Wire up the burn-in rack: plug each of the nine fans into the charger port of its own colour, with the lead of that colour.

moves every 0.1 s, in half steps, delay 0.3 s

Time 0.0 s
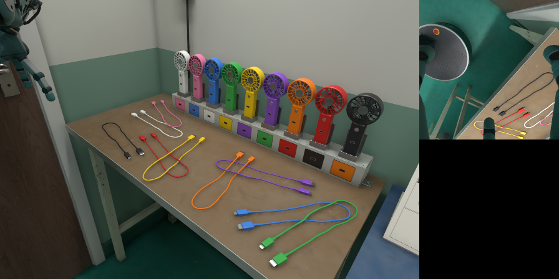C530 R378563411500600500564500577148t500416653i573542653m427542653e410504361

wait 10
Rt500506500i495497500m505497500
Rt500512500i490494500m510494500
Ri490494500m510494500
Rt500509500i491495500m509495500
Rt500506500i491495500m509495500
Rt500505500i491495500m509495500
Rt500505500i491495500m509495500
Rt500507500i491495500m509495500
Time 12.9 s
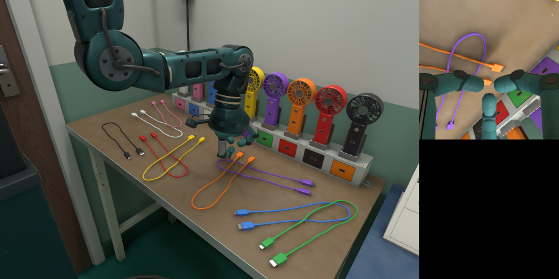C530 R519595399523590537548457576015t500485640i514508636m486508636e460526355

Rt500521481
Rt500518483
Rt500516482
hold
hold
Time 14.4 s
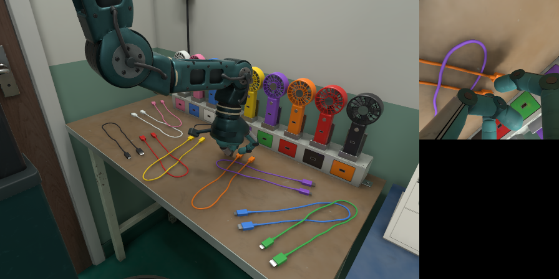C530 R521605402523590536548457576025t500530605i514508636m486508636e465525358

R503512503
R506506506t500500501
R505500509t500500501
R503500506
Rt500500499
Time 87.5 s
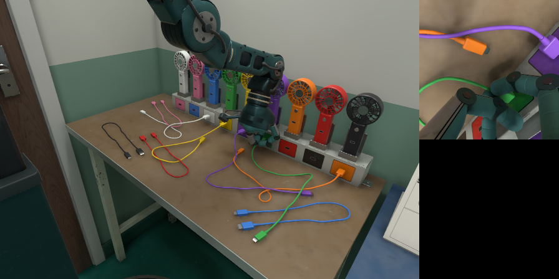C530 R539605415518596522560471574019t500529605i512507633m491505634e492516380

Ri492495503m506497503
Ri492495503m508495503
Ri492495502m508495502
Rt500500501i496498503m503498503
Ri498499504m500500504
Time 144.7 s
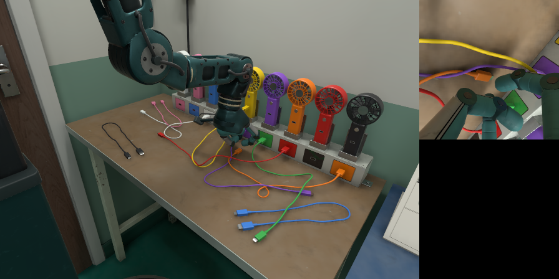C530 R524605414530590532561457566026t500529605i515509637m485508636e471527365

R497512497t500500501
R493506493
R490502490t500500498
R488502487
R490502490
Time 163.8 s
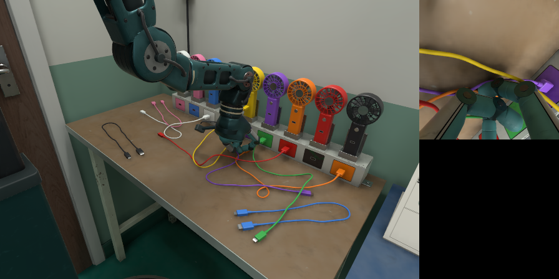C530 R525608415528590535556456570019t500529605i493496639m486508637e473526366

Rt500492510i513508503m508495499
R499510490t500465528i523513497m504498499
R496502493t500456528i527516493m498501499
R494482494i525514493
R492464491t500476509i516509493
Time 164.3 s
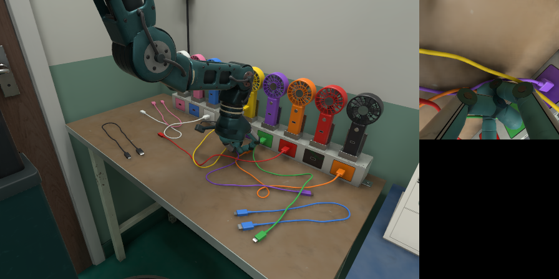C530 R525608414528590534556456570017t500528608i494496640m487508638e473526366

R486458483t500488504i502501502
R485456481t500496501i494497504
R486458483t500500501
R489464486i494496502
R492478488
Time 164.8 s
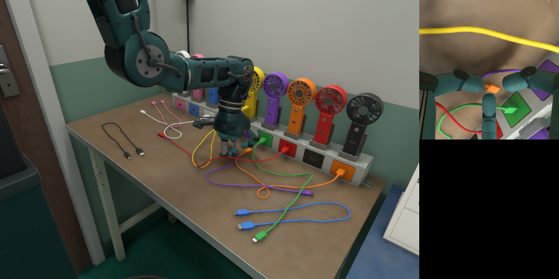C530 R523603411527590534556457570025t500482636i524514632m485508637e469527363

R494488494
R497494497
hold
hold
hold
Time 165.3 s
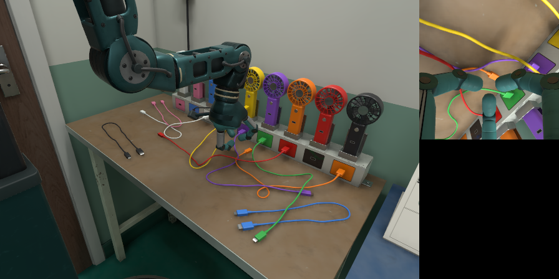C530 R521595408527590534556457570018t500482637i515509637m485509637e464528359

R501500501500504500500t500501499i499499499m501499499
R503500500500510500500t500503498i495497497m504497497
R504500499500516500500t500502500i498499500m502499500
R504502499500522500500t500502499i497498498m503498498
R504502499500522500500t500505497i494496496m506496496
R504500499500518500500t500500501i501501501m499501501
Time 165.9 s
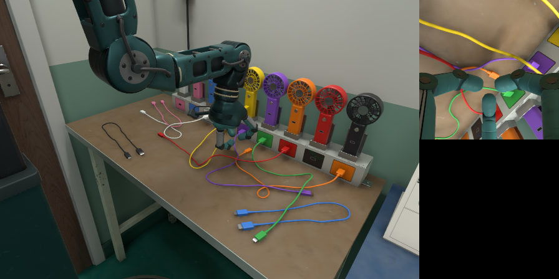C530 R521595408528590533559457569016t500483636i514508636m486508636e464528359

R504500499500514500500t500499501
R503500500500510500500
hold
hold
hold
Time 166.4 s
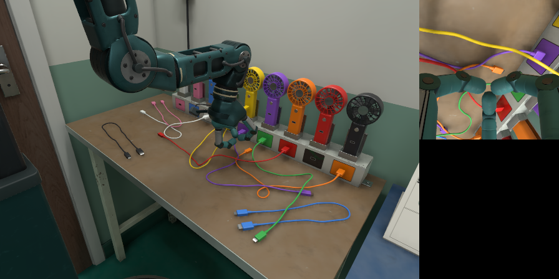C530 R522595407534590527570457557012t500485636i512507636m488507636e465528359

Rt500509508
Rt500512504
Rt500519494
Rt500523482
Rt500522481
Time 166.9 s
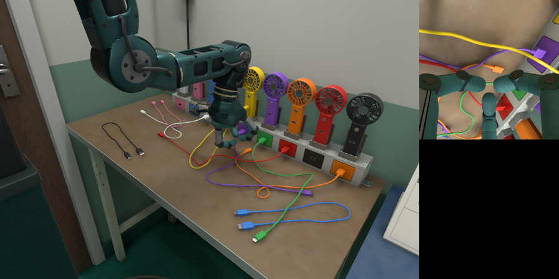C530 R522595407534590527570457556011t500488641i513508636m487508636e465528359

Rt500519480
Rt500516482
Rt500512485
hold
hold
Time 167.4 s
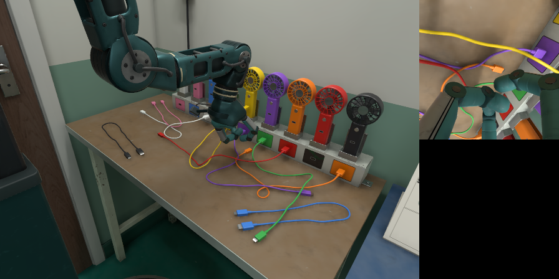C530 R522595407534590527570457556019t500522616i514508637m486508637e465528359

R504506502
R507516504
R511526509
R514532512
R517538512t500500498
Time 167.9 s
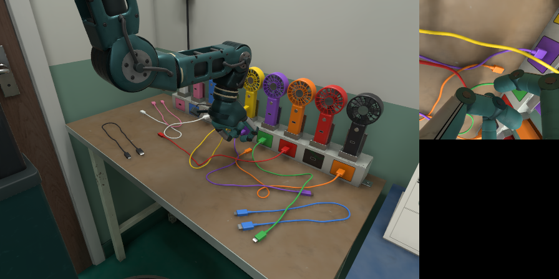C530 R523596407534590527570457556024t500529607i514508637m486508637e465528359

R515542510
R512536510501502499500
R508528506
R504520504
R501518501t500500501
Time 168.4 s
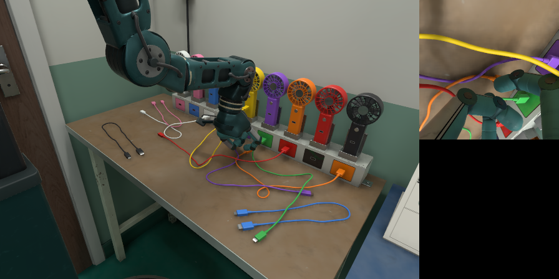C530 R526605410534590527570457556024t500529605i514508637m486508637e470527363

R503512503
R504506502t500500502
R506502503
R504500504
R503500503t500500498
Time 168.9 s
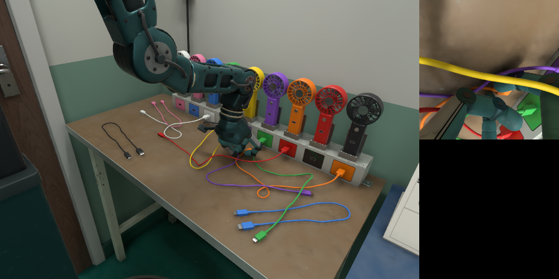C530 R528610411535590527571456556024t500529605i514508637m486508637e473526366

hold
hold
Ri492495502m508495502
Rm510494498
Rt500500501i492495501m513492488
Ri487493491m511494487
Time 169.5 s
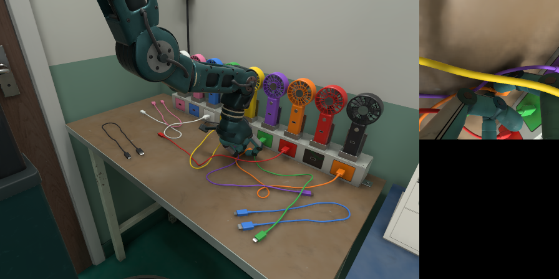C530 R528610411535590527571456555023t500529605i513508637m487508636e474526366

R499506499499500501500t500500502i486492487
Ri487492489m510495490
hold
Rt500500498
Ri488493491
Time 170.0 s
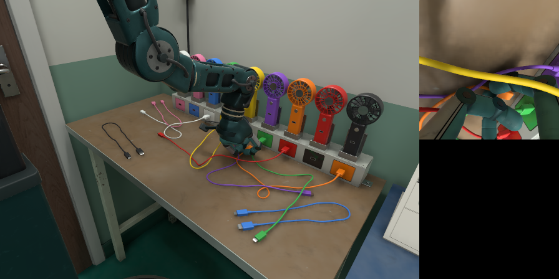C530 R528610412535590527571456555015t500529606i508505637m492504635e474526367

hold
hold
hold
hold
hold
hold
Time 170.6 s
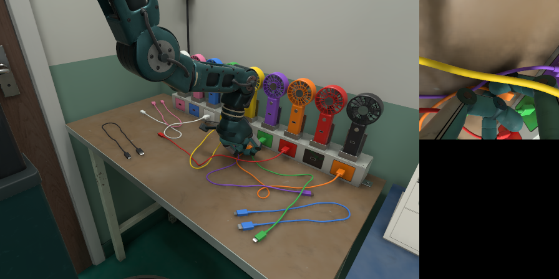C530 R528610412534590527571456556015t500529604i508505636m492505635e474526367

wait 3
R499498499
R500492497
R501484499
R503474497500498500500
R507458490
R515444481501496499500
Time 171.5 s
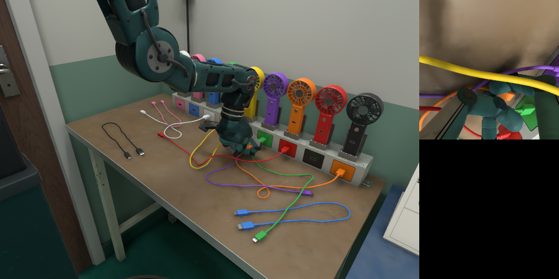C530 R528609411534590527571457556015t500529604i508505636m492505635e473526366

R529434464504492499500
R542430449504488499500
R552432442504486499500
R557440444501486501500
R559460466496488507500
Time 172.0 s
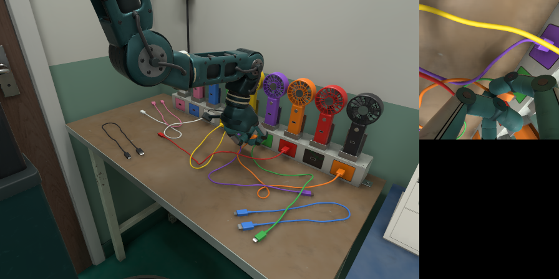C530 R531597407534589529569455557015t500529605i508505636m492505635e471527363

R557482493490492512500
R544498511485494514500
R528504515487498510500
R515504513490500507500
R508500509494500506500
